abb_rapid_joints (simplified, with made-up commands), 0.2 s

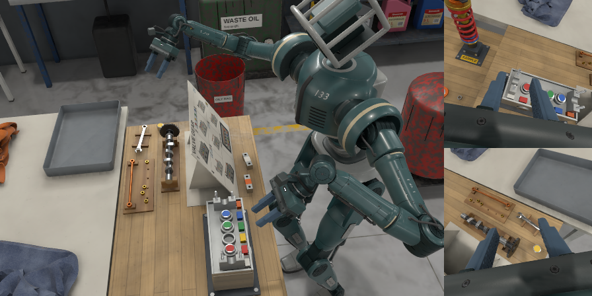R joints 21 67 13 88 -95 82 -26, 501 -512 310, 65 28 -70, 39 -92 -1, 59. L joints 22 72 0 136 -115 77 35, 444 300 332, 75 -15 -65, -20 -98 0, 36. Torso joints 433. Base. Camera 766 950 1257, -25 -69 -68, -92 38 -5
T_ROB_R: MoveAbsJ [21.3,67.1,12.5,87.7,-94.6,81.6,-26.1], v10, fine, tool0;
T_ROB_R: g_MoveTo 59.4;
T_ROB_L: MoveAbsJ [21.8,72.3,-0.3,135.9,-115.3,76.5,35.4], v10, fine, tool0;
T_ROB_L: g_MoveTo 36.4;
Set_torso [432.6];
Set_base [0.0,0.0,0.0];

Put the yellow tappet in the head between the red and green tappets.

T_ROB_R: MoveAbsJ [14.7,63.7,14.5,86.0,-96.1,77.6,-31.3], v300, fine, tool0;
T_ROB_L: MoveAbsJ [21.5,72.3,-0.2,135.9,-115.3,76.4,35.3], v10, fine, tool0;
